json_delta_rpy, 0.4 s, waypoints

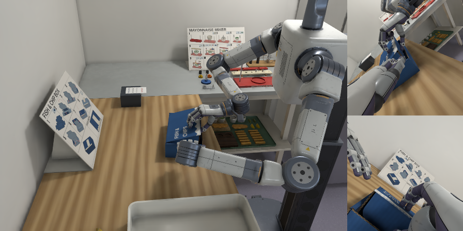R 461 54 103, 57 9 -81, 80 13 58, 41, tips 15 12 125, 24 68 125, 6 69 125, -10 41 61, -22 40 55. L 472 269 71, -1 -22 -98, 2 98 -22, 29, tips 55 -104 74, 26 -143 97, 4 -153 102, -18 -144 98, -40 -123 85. Base. Camera 502 1120 797, 4 -86 -51, -100 -5 1

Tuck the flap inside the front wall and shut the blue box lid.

{"right": {"position": {"x": 1.7, "y": -0.6, "z": -3.9}, "rotation": {"roll": -0.2, "pitch": -0.4, "yaw": -0.1}, "grip": 0.27, "thumb": {"thumb_x": -1.6, "thumb_y": 8.2, "thumb_z": -0.5}, "index": {"index_x": -0.5, "index_y": -3.4, "index_z": -0.6}, "middle": {"middle_x": -0.2, "middle_y": -4.1, "middle_z": -0.6}, "ring": {"ring_x": -0.2, "ring_y": 0.2, "ring_z": -0.2}, "little": {"little_x": 0.4, "little_y": 0.0, "little_z": -0.1}}, "left": {"position": {"x": 1.2, "y": 0.7, "z": 0.3}, "rotation": {"roll": 0.5, "pitch": 0.1, "yaw": 0.1}, "thumb": {"thumb_x": 0.6, "thumb_y": 0.5, "thumb_z": 0.6}, "middle": {"middle_x": 0.1, "middle_y": -0.3, "middle_z": -0.3}, "ring": {"ring_x": -0.1, "ring_y": -0.3, "ring_z": 0.0}, "little": {"little_x": 0.0, "little_y": 0.1, "little_z": 0.1}}, "base": {"forward": 0.1, "left": 0.0, "turn_left": 0.0}}
